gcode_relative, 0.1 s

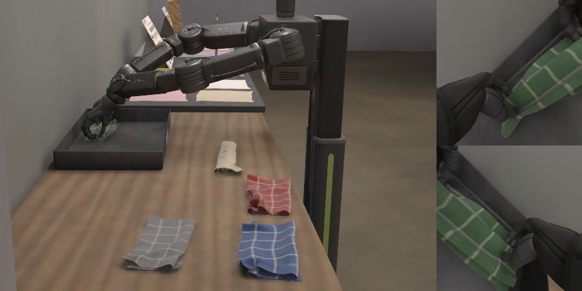R 705 -121 19, 2 0 -100, 100 2 2, 18, tips 13 25 103, 18 55 105, 3 57 105, -10 52 102, -23 53 92. L 703 54 19, 2 0 -100, -100 1 -2, 20, tips 13 -25 103, 18 -56 105, 3 -59 105, -11 -55 102, -23 -56 92. Base. Camera 346 2123 570, -3 -96 -27, -100 3 1

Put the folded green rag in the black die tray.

T1 G91 G1 X0.0 Y0.0 Z0.0 A0.0 B0.0 C0.0 S19.9
T1 M100 (thumb) -0.5 -0.6 0.9
T2 G91 G1 X0.0 Y0.0 Z0.0 A0.0 B0.0 C0.0 S23.0
T2 M100 (thumb) 0.6 0.7 1.0
T2 M100 (little) 0.0 1.4 0.0
